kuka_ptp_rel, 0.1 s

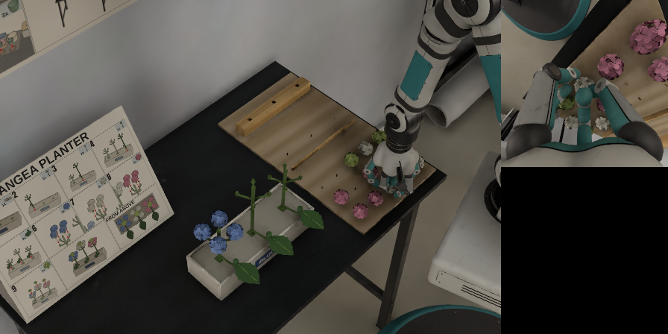R joints 21 29 141 -1 10 4, 356 -114 36, 0 0 -100, 91 -42 0, 35, tips 0 -24 147, -11 4 125, 18 25 147, 12 -18 99, -29 -10 147. Torso joints 672. Base. Camera 37 1121 1545, 32 -56 -76, -87 -49 0

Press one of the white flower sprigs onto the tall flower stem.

GRIP(34.2)
